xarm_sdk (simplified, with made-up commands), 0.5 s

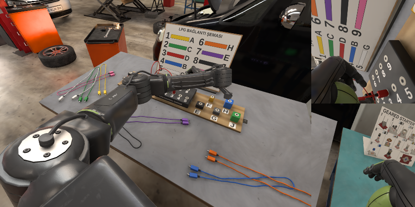R 495 -395 1035, 4 18 -98, 98 -17 0, 96, tips 15 -12 123, 21 106 124, 4 106 125, -13 107 122, -28 104 102. L 597 313 942, -25 65 -71, -92 -39 -3, 12, tips 16 -28 124, 15 -66 126, 6 -44 74, -10 -40 66, -22 -40 59. Base. Head 42 45. Camera 84 51 1377, 52 47 -71, 66 -75 0
right.set_servo_cartesian([494.9, -394.9, 1035.2, 179.7, -10.3, 80.0])
right.set_gripper_position(850)
right.move_thumb(15.0, -12.1, 123.1)
right.move_index(21.1, 105.7, 124.2)
right.move_middle(4.0, 106.4, 125.3)
right.move_ring(-12.5, 106.7, 121.6)
right.move_little(-28.2, 104.4, 102.2)
left.set_servo_cartesian([596.8, 313.2, 941.5, -177.3, 44.4, -65.3])
left.set_gripper_position(106)
left.move_thumb(15.6, -27.6, 124.4)
left.move_index(15.1, -65.7, 125.6)
left.move_middle(5.9, -43.6, 73.9)
left.move_ring(-9.7, -40.1, 66.2)
left.move_little(-21.8, -39.6, 59.0)
base.move(0.0, 0.0, 0.0)
head.move(41.6, 45.3)

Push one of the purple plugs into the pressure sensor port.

right.set_servo_cartesian([494.6, -393.9, 1035.9, 179.6, -10.2, 80.0])
right.move_thumb(14.9, -12.0, 123.1)
right.move_index(21.1, 105.6, 124.3)
right.move_middle(3.9, 106.3, 125.3)
right.move_ring(-12.6, 106.7, 121.6)
right.move_little(-28.2, 104.3, 102.2)
left.set_servo_cartesian([560.0, 301.4, 934.0, -178.8, 22.7, -62.7])
left.set_gripper_position(102)
left.move_thumb(15.4, -27.8, 124.4)
left.move_index(14.9, -65.2, 125.5)
left.move_middle(5.7, -43.8, 74.2)
left.move_ring(-9.7, -40.1, 66.3)
left.move_little(-21.4, -39.5, 58.4)
head.move(41.4, 45.3)
